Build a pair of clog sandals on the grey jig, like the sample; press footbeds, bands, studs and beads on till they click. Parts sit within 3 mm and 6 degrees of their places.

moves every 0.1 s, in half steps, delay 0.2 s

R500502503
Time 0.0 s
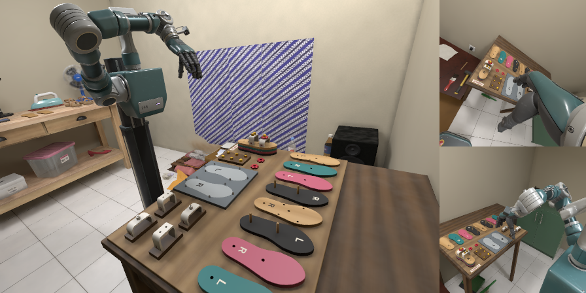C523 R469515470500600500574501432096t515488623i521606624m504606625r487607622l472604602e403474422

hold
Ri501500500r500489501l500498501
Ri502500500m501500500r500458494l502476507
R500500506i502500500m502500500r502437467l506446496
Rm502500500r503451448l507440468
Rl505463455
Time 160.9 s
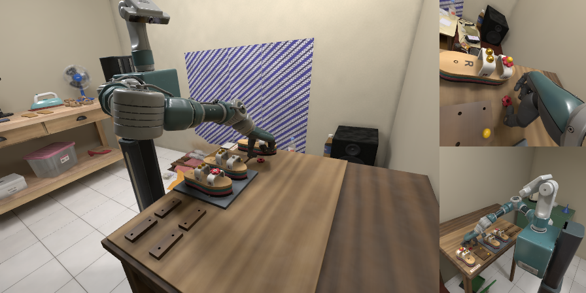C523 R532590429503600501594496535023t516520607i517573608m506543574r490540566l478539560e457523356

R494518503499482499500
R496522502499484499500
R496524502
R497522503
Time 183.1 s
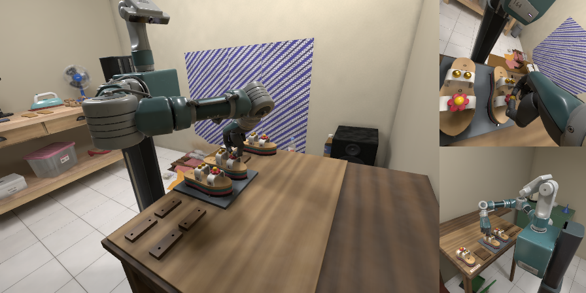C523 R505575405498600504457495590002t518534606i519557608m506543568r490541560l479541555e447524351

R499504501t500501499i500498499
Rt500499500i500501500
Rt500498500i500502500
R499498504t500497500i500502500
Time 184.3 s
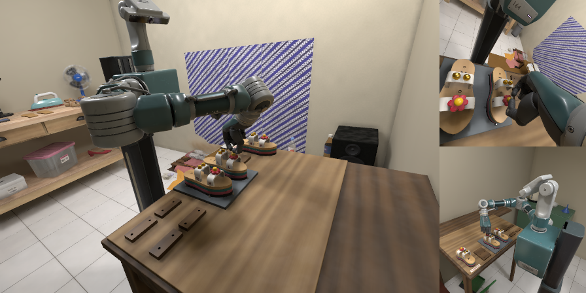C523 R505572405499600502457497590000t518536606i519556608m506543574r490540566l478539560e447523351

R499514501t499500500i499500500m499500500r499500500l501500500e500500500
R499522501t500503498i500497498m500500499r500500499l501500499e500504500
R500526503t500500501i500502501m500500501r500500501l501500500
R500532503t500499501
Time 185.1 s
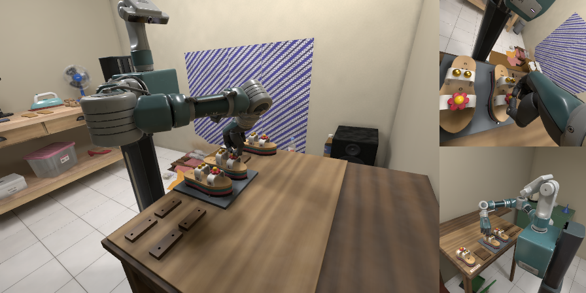C523 R506575405501600500457500590000t518537602i519555604m506543573r490540565l479539559e447523351

R499532501m500500497r500500497l501501497
Rm500500497r500500497
Rm500500497r500500497l500501498
R499530501m500500497r500500497l500500498
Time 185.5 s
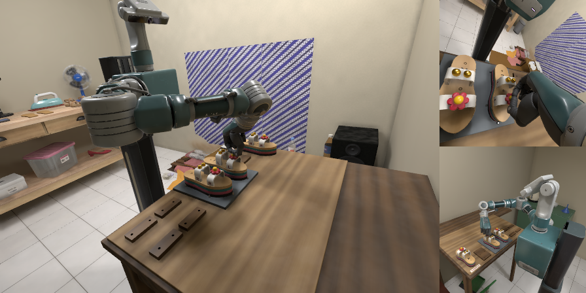C523 R506576405501600500457500590000t517540600i520552602m507543569r490540561l479540555e447523351

R499516501m500500497l500500498
R499502501m500500497r500501498l500501498
R499494501t503516493
R499486501t503514493i502488494
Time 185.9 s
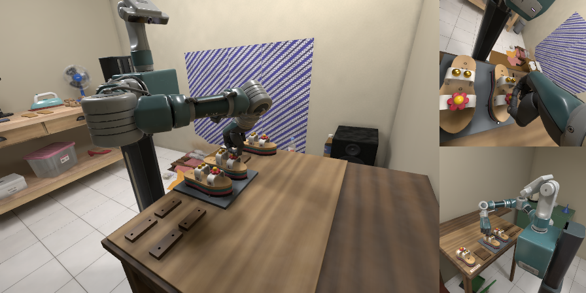C523 R506575405501600500457500590000t517540601i520552603m507543566r491540558l479540553e447523351

R499474504t502506502i500495504m500500502r499500501l500500501
R497462506t501485516i496518517m500500506r499499502l501499504e496480499
R495446512t498467518i496536518m500501508r500500505l501498507e497472500
R495432517t498468513m500500506r500500505l500499505e500466503
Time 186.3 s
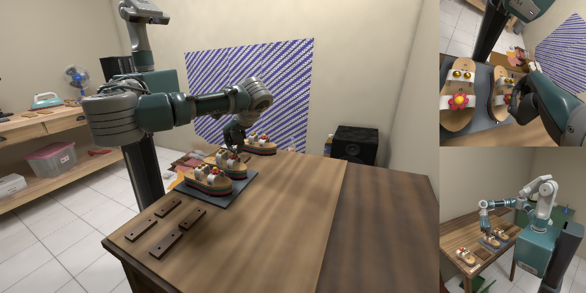C523 R506572405500600500457500590000t517540607i519551609m507543565r490541558l479541552e447521351

R494428527t499477505i499522503m500500505r500500503l500500504
R494432530t499489501r500500502l500500502
R495448528r500500502
R495466523t499498500r500500502
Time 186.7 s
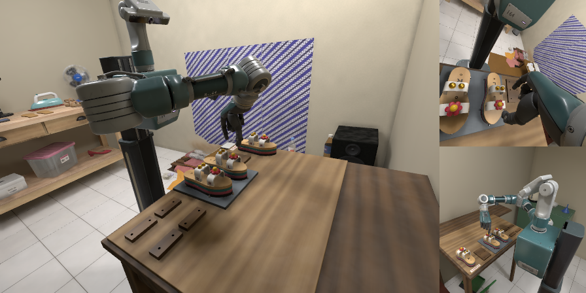C523 R505560408500600500457500590042t516508624i515587625m507543573r490540563l479539558e447516352

R496484513r500500502
hold
hold
hold
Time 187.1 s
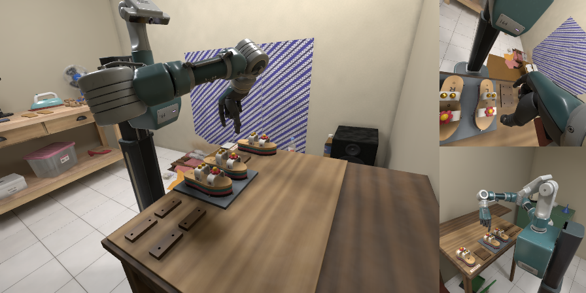C523 R504552412500600500457500590049t515503624i515591625m507543575r490540566l479539560e449513353

hold
R499500504
hold
hold
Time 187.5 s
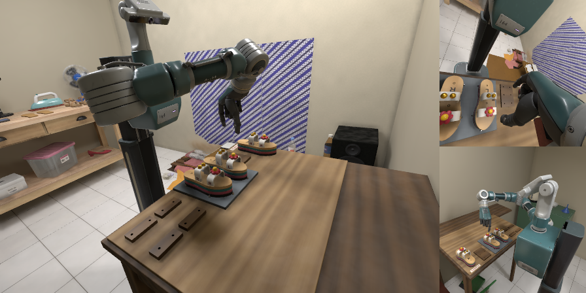C523 R504552412500600500457500590049t515503624i515591625m507543575r490540566l479539560e449513353

hold
hold
hold
hold
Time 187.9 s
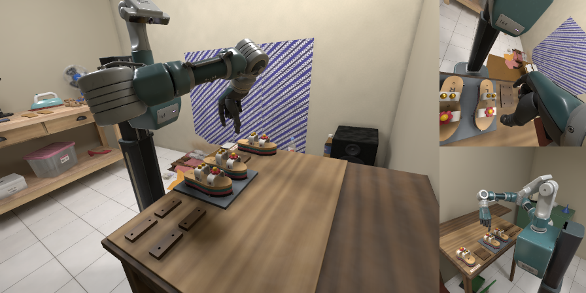C523 R504552412500600500457500590049t515503624i515591625m507543575r490540566l479539560e449513353

done
